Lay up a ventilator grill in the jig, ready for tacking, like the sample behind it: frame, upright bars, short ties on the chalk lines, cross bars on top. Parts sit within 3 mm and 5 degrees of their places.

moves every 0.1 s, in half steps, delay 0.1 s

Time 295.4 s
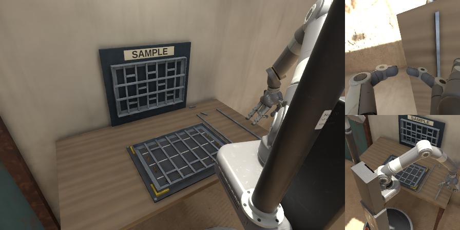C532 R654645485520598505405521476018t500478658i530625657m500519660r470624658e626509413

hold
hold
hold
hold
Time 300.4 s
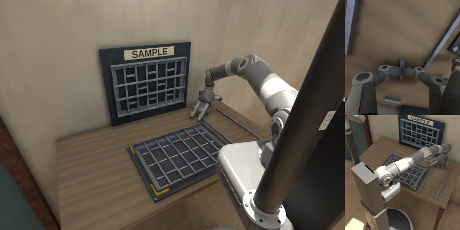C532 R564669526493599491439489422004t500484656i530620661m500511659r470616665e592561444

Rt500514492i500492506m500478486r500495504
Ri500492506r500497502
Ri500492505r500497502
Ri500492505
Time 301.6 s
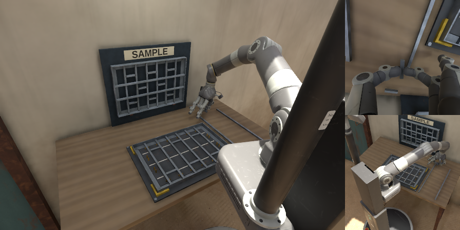C532 R561656514489599495422488439003t500485657i530598675m500511659r470607671e598537438

R478496410502554506500
R479498404502556506500
R478500403502556506500
R475500402503556505500
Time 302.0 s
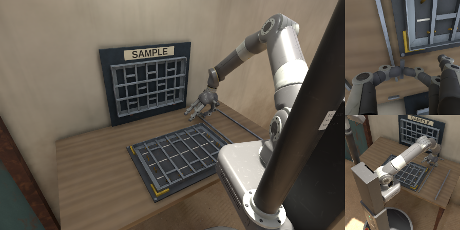C532 R556656494484599504404485477003t500485657i530598675m500511659r470607671e600519429

R473500403503558505500
R474502405503558505500
R476502408505552504500
R478500414506550501500
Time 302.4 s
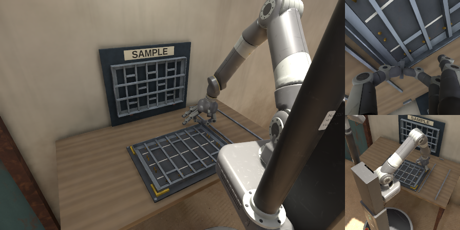C532 R550656473484598515404481519003t500485657i530598675m500511659r470607671e588505418

R479498423504546500500
R479500435503538501500
R484500441503536501500
R485500443503534498500
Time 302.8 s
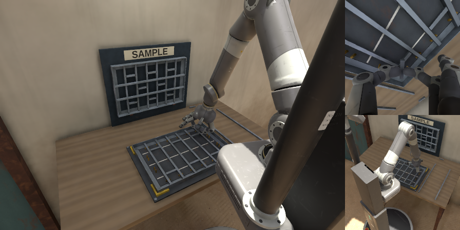C532 R546656458489597523415479548003t500485657i530598675m500511659r470607671e569498407

R483500444503532498500
R483500444503532498500
R485500448503532498500
R484504446503532498500
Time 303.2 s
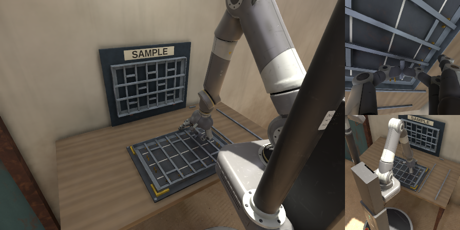C532 R543656446496596527430478568003t500485657i530598675m500511659r470607671e552496395

R482510443503534498500
R486514452503528498500
R491516468503518498500e454516470
R497516481502510499500t500514491m500478487
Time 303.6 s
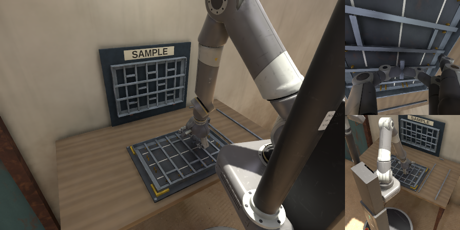C532 R540659436503595530445477580003t500485657i530598675m500511659r470607671e539499385

R498508494502504499500
hold
hold
hold
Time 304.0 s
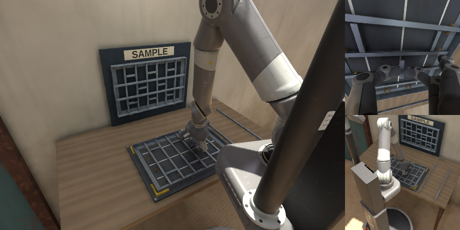C532 R539660435504595530447476581003t500485657i530598675m500511660r470607671e537500384

R500504500
R499510498
R500514500498502501500
R500514500
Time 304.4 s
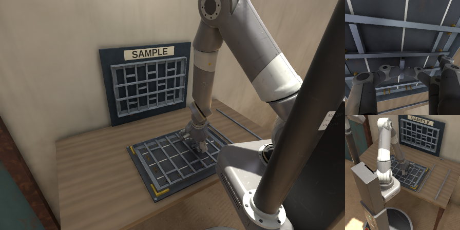C532 R539662435504595530447477582003t500485657i530598675m500511660r470607671e536501386

R499510498498500504500
R498508497497500509500
R502506499494500513500
R503506501491500515500
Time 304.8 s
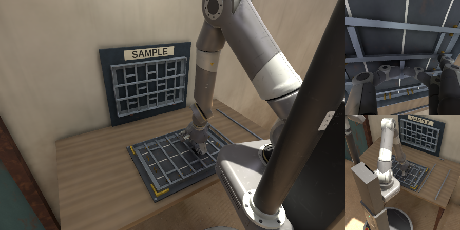C532 R539664434499596527449476582003t500485657i530598675m500511660r470607671e543501394

R501506502489500516500
R502506503491500515500
R502504503493500512500
R501502502
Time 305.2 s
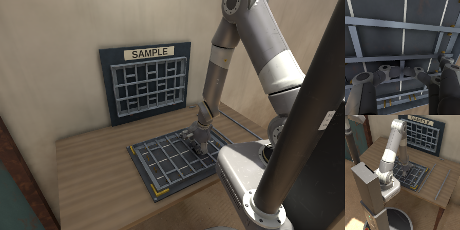C532 R539665435489597521451476584003t500485657i530598675m500511660r470607671e558501406

R500502500499500503500
hold
hold
Rt500512493m500482490
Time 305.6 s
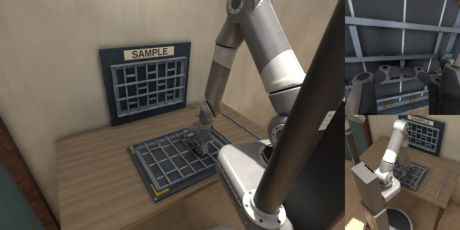C532 R539665435488597521451476584003t500485657i530598675m500511660r470607671e560501407

Rt500505497m500493496
Rt500499500m500501500
Rt500498500m500502500
Rt500496500m500503499
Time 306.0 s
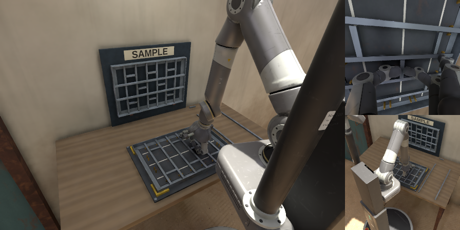C532 R539665435488597521451476584005t500485656i530598675m500513660r470607671e560501407

Rt500495500m500503499
Rt500495501
Rt500495501
Rt500495501
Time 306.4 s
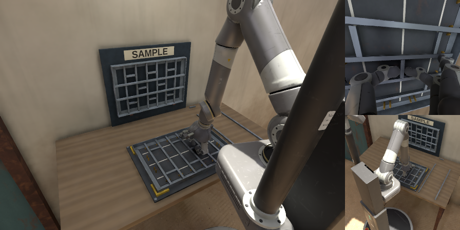C532 R539665435488597521452476584012t500481656i530598675m500516659r470607671e560501407

hold
Rt500496502
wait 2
R504486502t500494502i500512493m500504500r500508494
R505468511500500500500t500494503i500515491r500513490
R513458546496500498500t500499501i500516490m500503501r500514490
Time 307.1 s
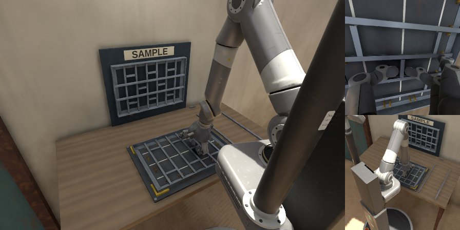C532 R539663435488597521451476584018t500476658i530603673m500517659r470610669e561498404

R520460582492502495500t500503500i500513490r500511491
R524474604488502493500i500511491r500507494
R527490609488502493500i500510492
R528498610488504493500r500505496e514534548
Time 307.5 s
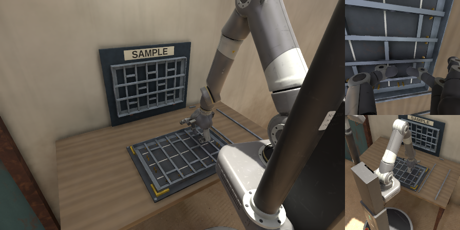C532 R544656454492599514452484586019t500477658i530619661m500519660r470621661e565499407

R528500610488504493500e512542552
R528500610490502495500e508548552
R525500610490502495500r500501499e503554553
R525500610488502493500e501560554
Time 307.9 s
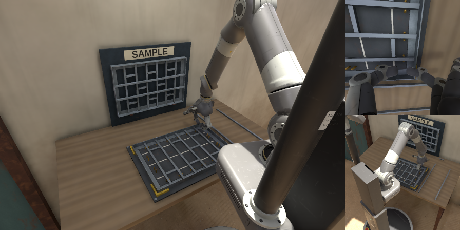C532 R551656478497600505453494588018t500478658i530625657m500519660r470625657e567509419

R525502610491502494500
R526502607491504494500
R525500601491504494500
R522504593492502495500
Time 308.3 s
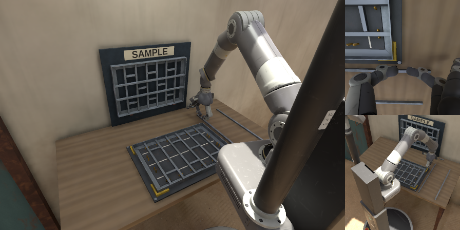C532 R557656502502600496455505589018t500478658i530625657m500519660r470625657e568527431

R520510582493502497500
R513514561496502498500
R507516536499500498500
R503510515
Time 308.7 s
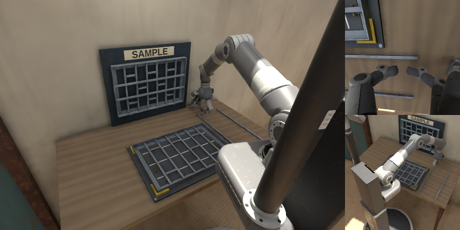C532 R561659517504599490456511589018t500478658i530625657m500519660r470625657e569544438

R500504504
hold
hold
hold
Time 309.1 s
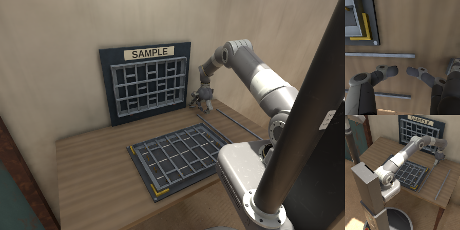C532 R561660518505599490456511589018t500478658i530625657m500519660r470625657e570544439

hold
R490510521
R480522539
R485528531
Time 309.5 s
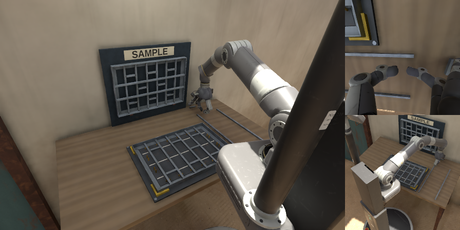C532 R559661521504599491456510589018t500478658i530625657m500519660r470625657e569552440

R494520516500498500500
R499510503
R502506496
R505504492
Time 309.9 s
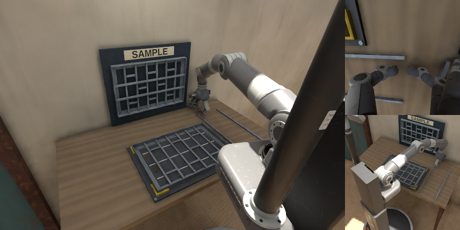C532 R558665524505599490455511589018t500478658i530625657m500519660r470625657e569557441

R507500486
R512498478
R514498470
R518498465
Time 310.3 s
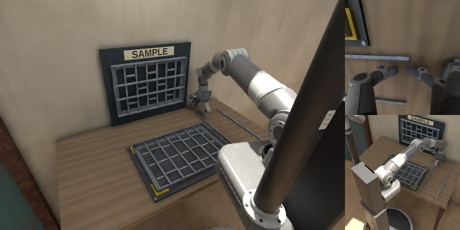C532 R560665520505599491455510589018t500478658i530625657m500519660r470625657e569549440

R519500464
R518500462
R518500462
R519500464
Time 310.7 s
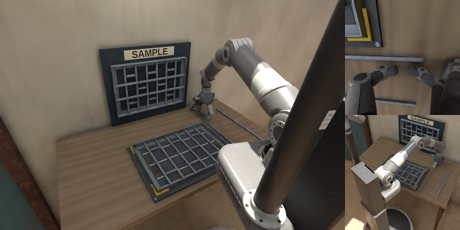C532 R564665512504599491455510589018t500478658i530625657m500519660r470625657e571540437

R519500466
R514498477
R507498486
R504494495
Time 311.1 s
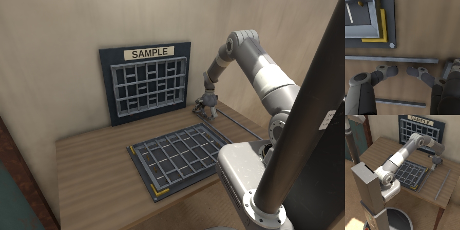C532 R567665506504599491455510589018t500478658i530625657m500519660r470625657e572534435

R500486500
R499476503
R499472503
R500480500
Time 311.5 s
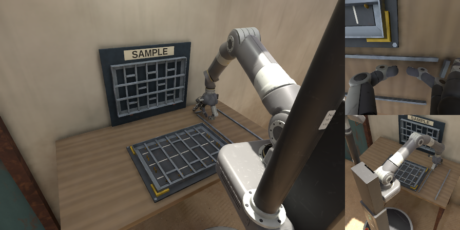C532 R567661506505599491455510589018t500478658i530625657m500519660r470625657e572532434

hold
hold
hold
R500488500
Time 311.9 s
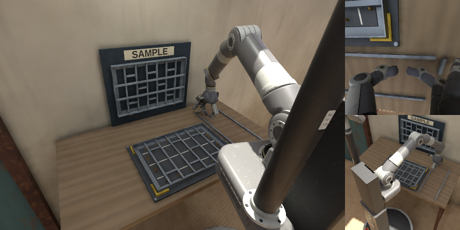C532 R567660506505599491455511589018t500478658i530625657m500519660r470625657e572531434

R500474500
R500460500
R500454500
R500462500
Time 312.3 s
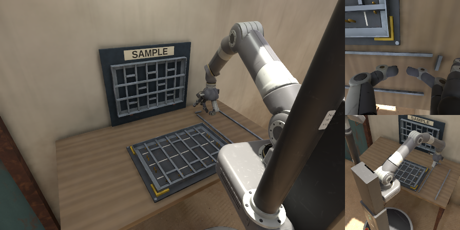C532 R567652506505599491455510589018t500478658i530625657m500519660r470625657e572526432

R500474500
hold
R500496500
hold
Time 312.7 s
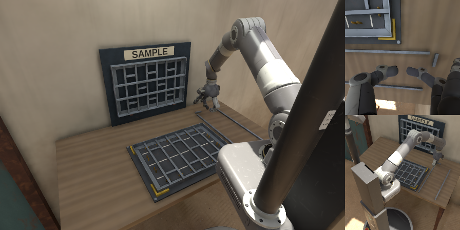C532 R567648506505599491455511589018t500478658i530625657m500519660r470625657e573525431

hold
B501500500
B508500501
B519500502
B524500502
B517500501
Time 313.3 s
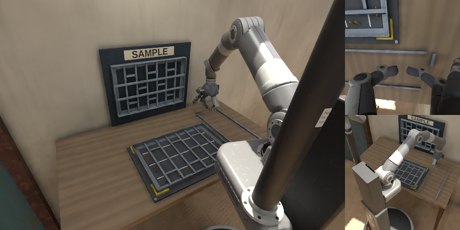C532 R565648511505599491455510589018t500478658i530625657m500519660r470625657e571524437

hold
hold
hold
hold
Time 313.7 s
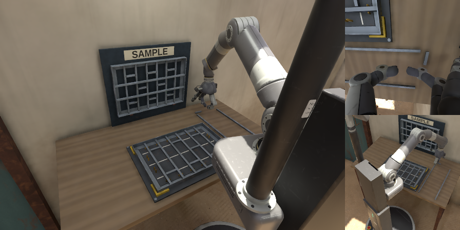C532 R564648513505599491455510588018t500478658i530625657m500519660r470625657e570525439

hold
hold
R498500501500510500500
R498500504501522502500
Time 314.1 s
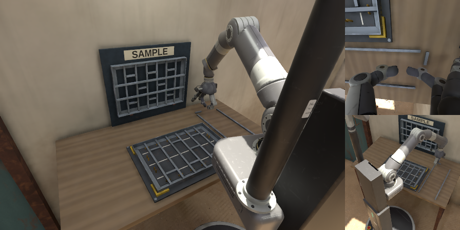C532 R564648514505599491456511589018t500478658i530625657m500519660r470625657e570525439

R497500507503540501500
R497500509504556500500
R493500512506562501500
R493500512506562501500
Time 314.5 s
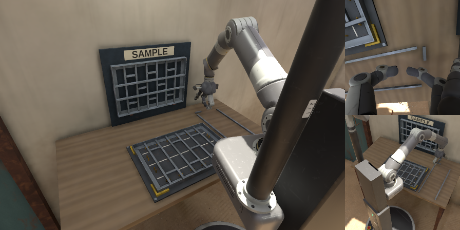C532 R563649515501600492489508599018t500478658i530625657m500519660r470625657e568525439

R495500510504560500500
R494500509504560500500
R492500510504562500500
R495500510503562498500
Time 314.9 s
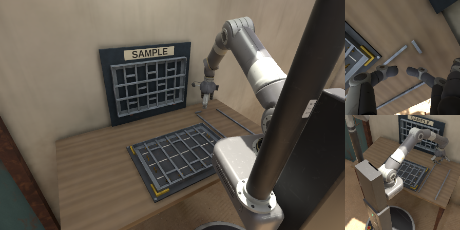C532 R562649518498600495536505593018t500478658i530625657m500519660r470625657e564526438

R493500512503560498500
R493500512505560497500
R493498512505562497500
R492498510503562498500
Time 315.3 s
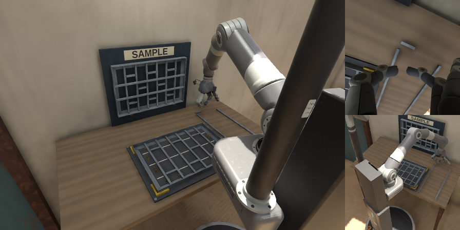C532 R560649521499600499575501566018t500478658i530625657m500519660r470625657e558528437

R492500510502560496500
R493502512501560494500
R493500512501562494500
R493500512502562496500
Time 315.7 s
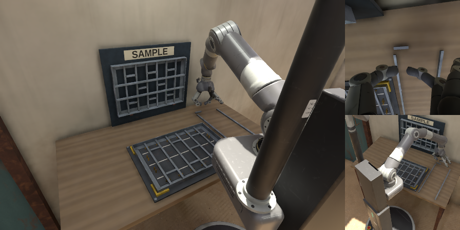C532 R559649523502600500597498524018t500478658i530625657m500519660r470625657e552532436

R493500512501560497500
R493500512500560496500
R493500512500562496500
R493500512500562496500
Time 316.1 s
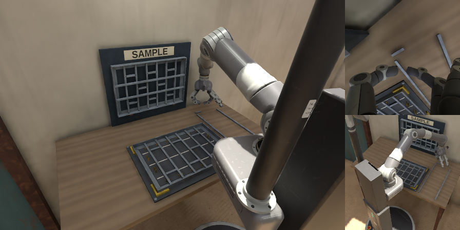C532 R557649526505600499597495476018t500478658i530625657m500519660r470625657e547539437

R493500512497560495500
R493502512498560497500
R494506513498562497500
R494512513498560497500
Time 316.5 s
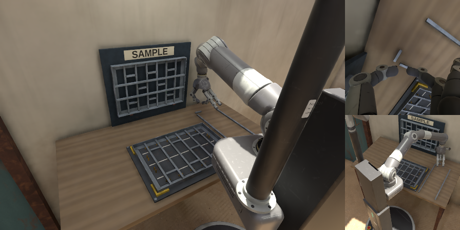C532 R556649528506600494574491434018t500478658i530625657m500519660r470625657e546548440

R497534509498550497500
R497554507497538499500
R498550504498522501500
R501536502500508500500
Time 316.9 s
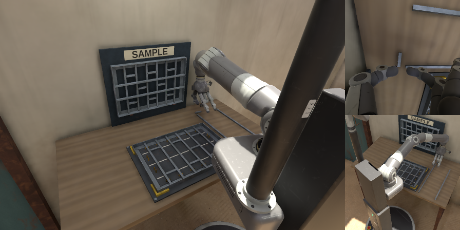C532 R555657530505599489547488412018t500478658i530625657m500519660r470625657e549559443

R498518501
hold
hold
hold
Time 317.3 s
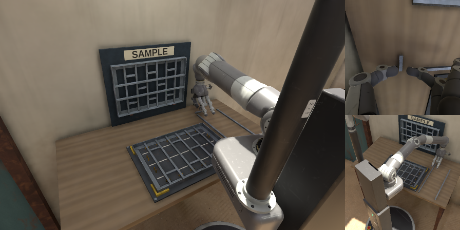C532 R555661530505599490545488412018t500478658i530625657m500519660r470625657e549561444

R500516500501498502500
R500532500501496502500
R502534499
R500526500
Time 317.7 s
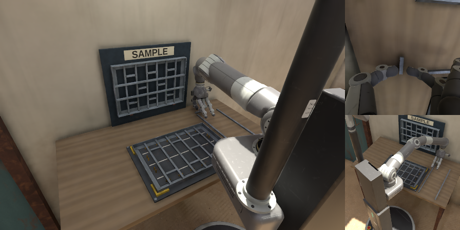C532 R555666530505599490547489412018t500478658i530625657m500519660r470625657e550564444

R500518500
R500514500
hold
hold
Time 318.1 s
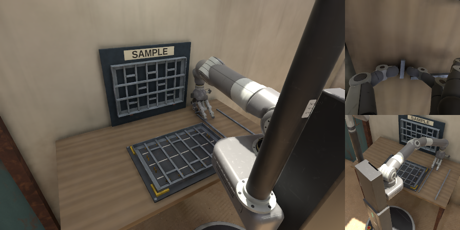C532 R554669530505599491547489412017t500479657i530625657m500519660r470625657e550565444

Rt500503501m500495500
Rt500504501
Rm500495500
Rt500504501m500495500
Rt500503500m500495499
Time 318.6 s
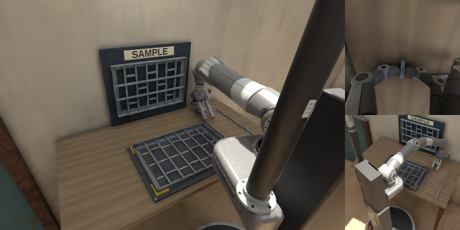C532 R554669530505599491547490412009t500482658i530625657m500515660r470625657e550565444

Rt500503500m500494499
Rt500503497i500498501m500492495r500497502
Rt500509494i500495504m500483489r500494505
Rt500513491i500493506m500477483r500493506
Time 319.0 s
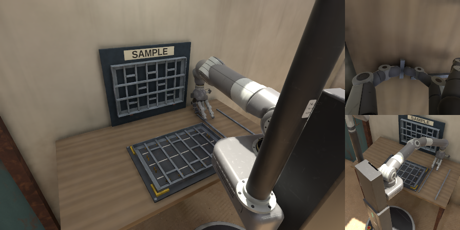C532 R554669530505599490547489412004t500484657i530622659m500511659r470622659e550565444

R502502499i500492506m500478485r500492506
Rt500514492i500492506m500477486r500492506
Ri500492506r500492506
Ri500492505r500492505
